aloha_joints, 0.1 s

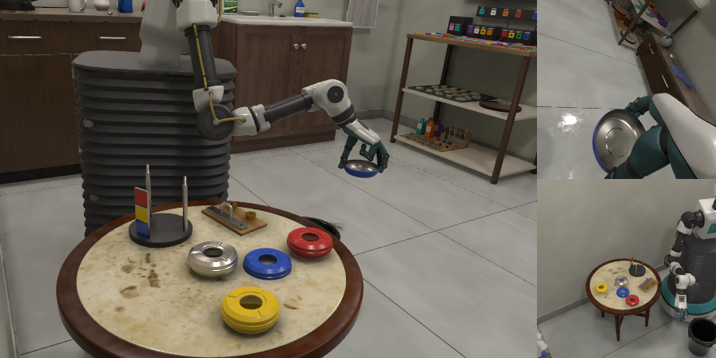R joints 19 18 108 6 -74 21, 532 -341 592, 2 -1 -100, 96 -26 2, 92, tips 13 -7 124, 24 99 126, 6 99 126, -10 43 56, -22 42 51. Torso joints 138. Base. Camera 11 -1468 1030, 21 90 -38, 98 -20 6
[0.327, 0.319, 1.882, 0.103, -1.296, 0.359, 0.95, 0.013, -0.007, 0.124, 0.024, 0.099, 0.126, 0.006, 0.099, 0.126, -0.010, 0.043, 0.056, -0.022, 0.042, 0.051, 0.138, 0.000, 0.000, 0.000]

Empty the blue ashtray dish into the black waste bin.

[0.326, 0.318, 1.882, 0.103, -1.295, 0.359, 0.80, 0.015, 0.013, 0.127, 0.023, 0.087, 0.128, 0.006, 0.090, 0.126, -0.010, 0.043, 0.056, -0.021, 0.042, 0.051, 0.138, 0.000, 0.000, 0.000]
